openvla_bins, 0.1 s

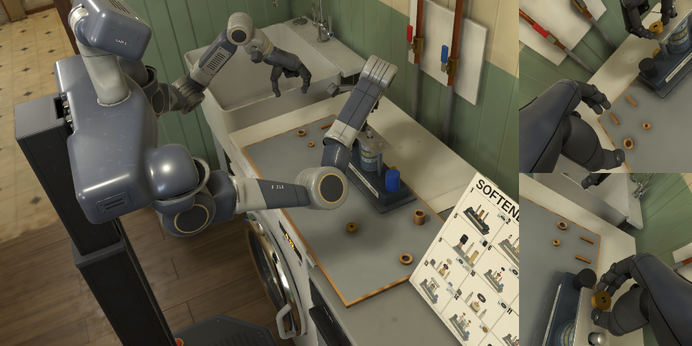R 273 -136 1370, 15 76 63, -9 -63 77, 24, tips 15 27 125, 24 66 125, 6 67 125, -10 40 66, -21 39 59. L 91 -240 1473, 15 75 64, -98 19 0, 60, tips 15 -9 124, 24 -84 125, 7 -85 126, -10 -40 66, -21 -40 59. Base. Camera 1839, -15 -75 -64

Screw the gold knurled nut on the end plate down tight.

128 128 128 135 160 153 21 128 128 128 128 127 128 128 128 128 128 128 128 128 128 128 128 128 128 128 128 128 160 128 128 128 128 128 128 128 128 128 128 128 128 128 128 128 128 128 128
